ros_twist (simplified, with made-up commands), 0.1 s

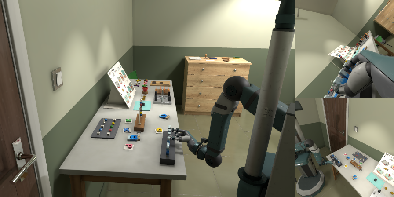R 107 591 75, -49 86 14, 87 49 7, 25, tips 16 19 124, 16 72 125, 7 45 63. Base. Camera -766 93 635, 75 56 -35, 60 -80 2

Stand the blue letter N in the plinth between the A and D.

twist: {linear: {x: -0.005, y: -0.003, z: 0.001}, angular: {x: 0.00, y: 0.00, z: 0.00}}
gripper: {position: 0.024}
thumb: {thumb_x: -0.001, thumb_y: -0.060, thumb_z: 0.010}
index: {index_x: -0.001, index_y: 0.061, index_z: 0.010}
middle: {middle_x: 0.000, middle_y: 0.000, middle_z: 0.000}
cmd_vel: {linear: {x: 0.000, y: 0.000}, angular: {z: 0.00}}
